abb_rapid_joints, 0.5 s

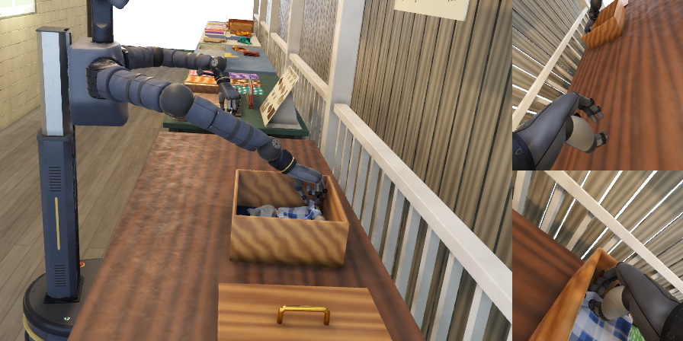R joints 93 54 -124 67 59 -18 56, 704 -466 64, 24 -4 -97, 96 -13 24, 14, tips 15 32 124, 24 61 126, 6 62 125, -10 40 65, -21 40 59. L joints 82 63 -83 100 105 -59 -33, 529 242 154, 0 0 -100, -44 90 0, 23, tips 15 -28 124, 24 -66 125, 6 -65 125, -10 -40 66, -22 -39 60. Torso joints 647. Base. Camera 192 -1923 686, 21 92 -33, 98 -19 8
T_ROB_R: MoveAbsJ [93.4,53.9,-124.2,66.9,58.8,-17.7,55.7], vmax, fine, tool0;
T_ROB_R: g_MoveTo 14.4;
T_ROB_R: Set_thumb [15.0,32.2,124.2];
T_ROB_R: Set_index [24.4,61.3,125.7];
T_ROB_R: Set_middle [6.1,62.0,125.3];
T_ROB_R: Set_ring [-9.8,39.9,64.6];
T_ROB_R: Set_little [-21.1,39.5,58.5];
T_ROB_L: MoveAbsJ [82.1,63.1,-82.7,99.9,105.3,-58.7,-32.7], vmax, fine, tool0;
T_ROB_L: g_MoveTo 23.1;
T_ROB_L: Set_thumb [15.3,-27.6,124.1];
T_ROB_L: Set_index [23.7,-66.0,125.1];
T_ROB_L: Set_middle [5.8,-65.4,125.1];
T_ROB_L: Set_ring [-10.3,-40.1,66.1];
T_ROB_L: Set_little [-21.7,-39.2,59.8];
Set_torso [646.9];
Set_base [0.0,0.0,0.0];

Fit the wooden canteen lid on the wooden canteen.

T_ROB_R: MoveAbsJ [93.8,55.5,-121.6,68.2,61.9,-19.5,50.4], vmax, fine, tool0;
T_ROB_R: g_MoveTo 15.9;
T_ROB_R: Set_thumb [15.1,31.3,124.2];
T_ROB_R: Set_index [23.4,62.3,125.7];
T_ROB_R: Set_middle [6.2,62.1,125.1];
T_ROB_R: Set_ring [-9.9,40.3,65.6];
T_ROB_R: Set_little [-20.7,39.6,58.8];
T_ROB_L: MoveAbsJ [82.1,63.1,-82.7,100.0,105.3,-58.8,-32.6], vmax, fine, tool0;
T_ROB_L: g_MoveTo 23.4;
T_ROB_L: Set_thumb [15.0,-27.1,124.2];
T_ROB_L: Set_index [23.7,-66.7,125.3];
T_ROB_L: Set_middle [5.9,-65.3,125.1];
T_ROB_L: Set_ring [-10.4,-40.2,65.5];
T_ROB_L: Set_little [-21.5,-39.3,60.0];
